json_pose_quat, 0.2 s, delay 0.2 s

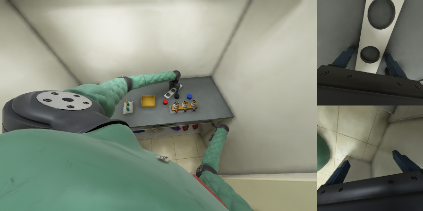R 732 -233 577, 0 0 -100, 95 -30 0, 110. L 866 349 813, 0 0 -100, -16 -99 0, 82. Base. Head 34 55. Camera 125 44 1678, 46 31 -83, 56 -83 0
{"right": {"position": [0.732, -0.233, 0.577], "rotation": [0.002, 0.807, 0.591, 0.000], "gripper": 0.110}, "left": {"position": [0.866, 0.349, 0.813], "rotation": [0.001, 0.997, -0.082, 0.001], "gripper": 0.082}, "base": [0.000, 0.000, 0.000], "head": [0.591, 0.967]}

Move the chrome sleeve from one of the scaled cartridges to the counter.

{"left": {"position": [0.856, 0.343, 0.853], "rotation": [0.002, 0.999, -0.042, 0.000]}}
